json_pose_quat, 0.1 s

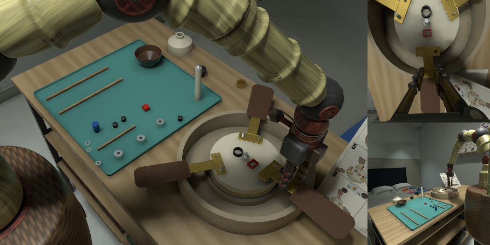R 629 -301 114, 0 1 -100, 100 8 0, 27. Base. Camera 135 -542 868, 40 54 -74, 79 -61 -1
{"arm": {"position": [0.629, -0.301, 0.114], "rotation": [0.002, -0.679, -0.735, -0.004], "gripper": 0.027}, "base": [0.000, 0.000, 0.000]}

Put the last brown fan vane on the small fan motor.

{"arm": {"position": [0.629, -0.300, 0.114], "gripper": 0.000}}
